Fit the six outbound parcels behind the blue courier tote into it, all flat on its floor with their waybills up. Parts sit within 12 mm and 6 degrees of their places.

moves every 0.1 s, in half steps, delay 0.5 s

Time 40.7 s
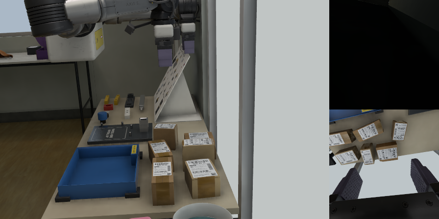C517 R494549530500600500497500600094e426508486 L518556633500600500503500400094e506522714

hold
B500495500
B500483500
B500468500
B500455500
B500447500
B500446500
B500452500
B500463500
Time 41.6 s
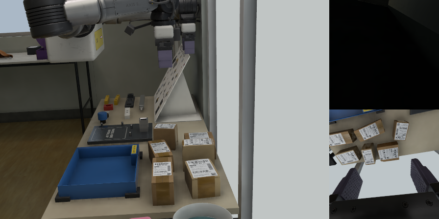C517 R494550524500600500497500600094e426508479 L518556628500600500503500400094e507522707

B500478500
hold
hold
hold
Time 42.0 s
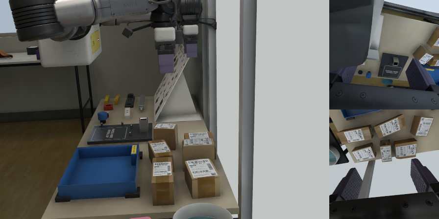C517 R495549500500600500497500600094e426508456 L519556603500600500503500400094e507522684

hold
hold
hold
hold
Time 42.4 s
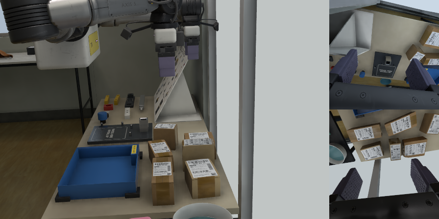C517 R495549495500600500497500600094e427508451 L519556598500600500503500400094e507522678

hold
hold
hold
hold
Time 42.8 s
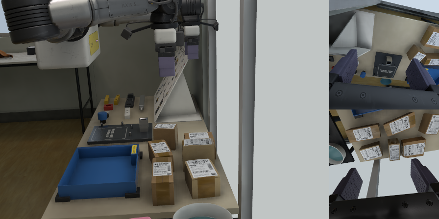C517 R495549495500600500497500600094e427508451 L519556599500600500503500400094e507522679

R500502500e500488500 L500502500e500496500
Re498478501 Le498492501
Re498472501 Le498490501
Re500474500 Le498492501
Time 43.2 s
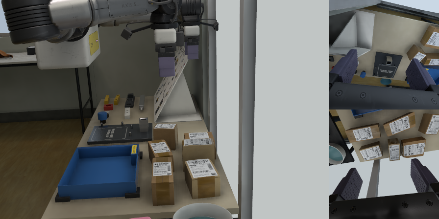C517 R495549495500600500497500600094e427508451 L519556598500600500503500400094e507522679

Re500470500 Le498488501
Re502472499 Le498488501
Re503470500 Le497484503
Re503468500 Le497482503
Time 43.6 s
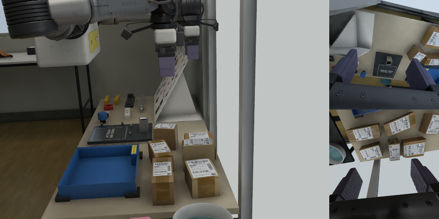C517 R495549495500600500497500600094e426505451 L519557598500600500503500400094e507520679

Re503474500 Le496484501
Re504476499 Le496482501
Re504474499 Le496480501
Re504474499 Le496480501
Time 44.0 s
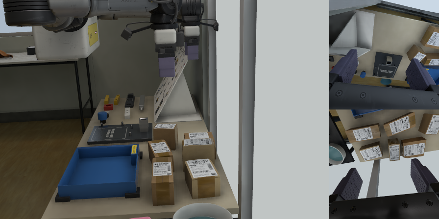C517 R495549495500600500497500600094e427498451 L519556598500600500503500400094e507517679

Re504478499 Le496480501
Re504480499 Le494480500
Re503482500 Le496482498
Re503486500 L500500500e496484498
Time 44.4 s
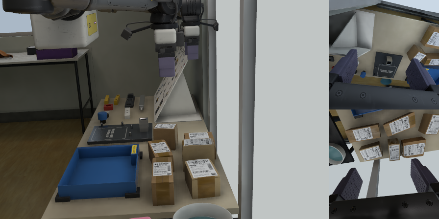C517 R495549495500600500497500600094e427492451 L519557598500600500503500400094e506513679

Re503490500 Le497486500
Re503490500 L500498500e497488500
R500498500e501494502 Le497492500
Re500494500
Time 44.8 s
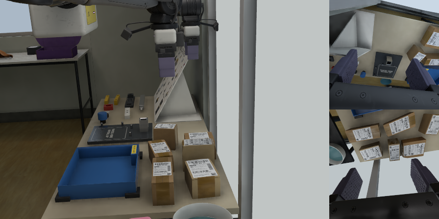C517 R495549495500600500497500600094e428488451 L519557599500600500503500400094e505509679

hold
hold
hold
hold
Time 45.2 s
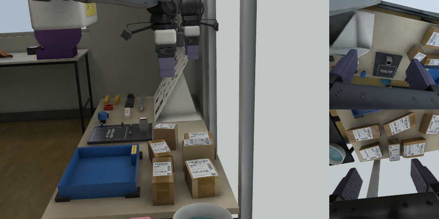C517 R495549495500600500497500600094e429486451 L519557598500600500503500400094e504506679

R503502503500498500500 L496498498500502500500
R505508506500492500500 L492498497500508500500
R509518513500484500500 L479500491500518500500
R514528520500474500500 L467500483500526500500
R516538525500468500500 L458500478499532498500
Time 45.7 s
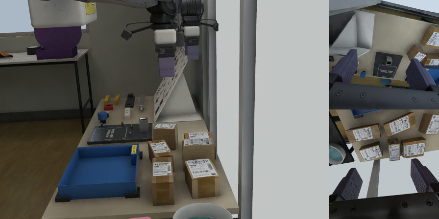C517 R495549495500600500497500600094e429486451 L519557598500600500503500400094e504506679

R518542527500464500500 L455500478499536498500
R519544528500462500500 L452500478500538500500
R521542527500464500500 L452500478500538500500
R521542527500464500500 L452500478500538500500
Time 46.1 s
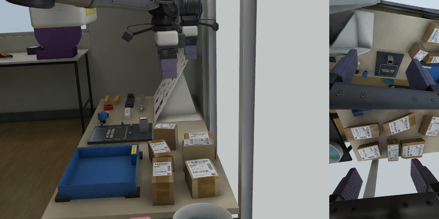C517 R497552497500600500488500599094e430496452 L515557597500600500493500400094e505506677

R519542528500462500500 L454502477500538500500
R519544528500462500500 L455502478500538500500e503494476
R521544527499464498500 L455502478497538500500e502496475
R521542527499464498500 L452500478497538500500e502498475
